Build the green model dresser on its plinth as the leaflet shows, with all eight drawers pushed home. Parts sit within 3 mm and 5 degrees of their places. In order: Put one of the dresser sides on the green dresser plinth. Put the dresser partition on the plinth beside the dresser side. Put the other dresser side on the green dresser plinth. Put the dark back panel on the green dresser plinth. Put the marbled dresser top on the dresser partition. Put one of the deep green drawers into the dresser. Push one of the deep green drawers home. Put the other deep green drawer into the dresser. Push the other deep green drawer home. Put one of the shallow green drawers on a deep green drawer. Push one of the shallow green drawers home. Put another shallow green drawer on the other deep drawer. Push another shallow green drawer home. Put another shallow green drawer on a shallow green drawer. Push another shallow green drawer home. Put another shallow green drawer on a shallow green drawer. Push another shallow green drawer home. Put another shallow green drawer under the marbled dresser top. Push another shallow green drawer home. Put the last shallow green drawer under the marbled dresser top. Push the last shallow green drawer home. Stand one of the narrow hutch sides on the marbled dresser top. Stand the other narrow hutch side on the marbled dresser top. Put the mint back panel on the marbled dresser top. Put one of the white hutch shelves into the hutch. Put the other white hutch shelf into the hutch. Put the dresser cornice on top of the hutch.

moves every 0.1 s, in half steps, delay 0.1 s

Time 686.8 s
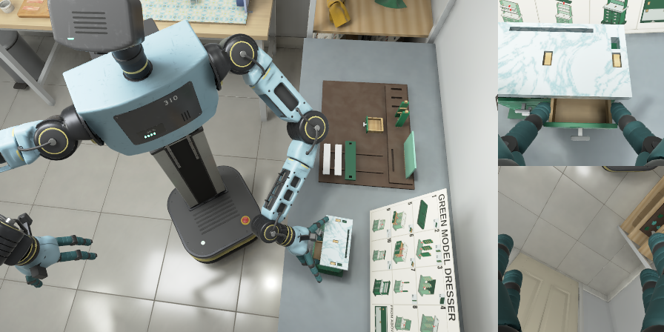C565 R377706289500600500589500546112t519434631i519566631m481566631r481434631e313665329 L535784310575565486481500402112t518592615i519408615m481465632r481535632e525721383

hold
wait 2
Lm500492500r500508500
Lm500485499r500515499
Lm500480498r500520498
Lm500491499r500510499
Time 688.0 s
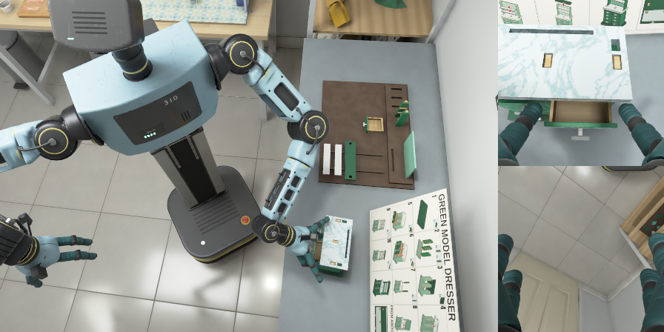C565 R377706289500600500589500546112t519434631i519566631m481566631r481434631e313665329 L535784310575565485481500402112t518592615i519408615m481455631r481544631e525721383

hold
L485500505498502491500
L471502509497504484500
L455502512495504475500
L452502512495502473500
L456502504494500471500
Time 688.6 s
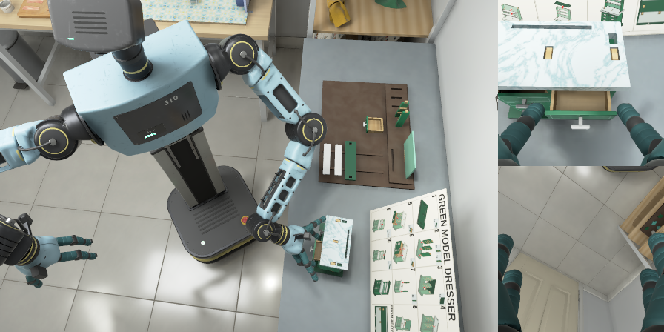C565 R377706289500600500589500546112t519434631i519566631m481566631r481434631e313665329 L532784311579559483479500402112t518592615i519408615m481457631r481543631e523723382

L467502492494500471500
L477502480493500474500
L486502475495500475500
L500502479496500480500
L512500487497500484500
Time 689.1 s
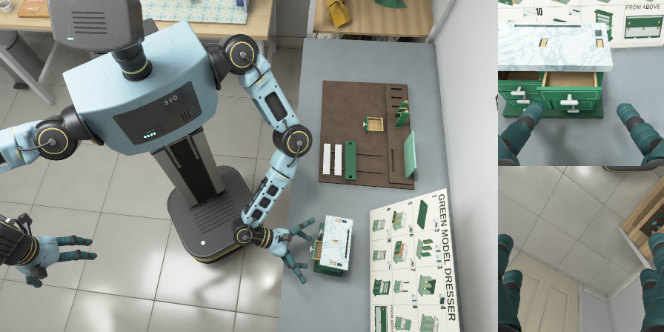C565 R377706289500600500589500546112t519434631i519566631m481566631r481434631e313665329 L525784308589541481479500402112t518592615i519408615m481457631r481543631e513726376

L525498492
L530498495
L531498497
L526500499
L520500499
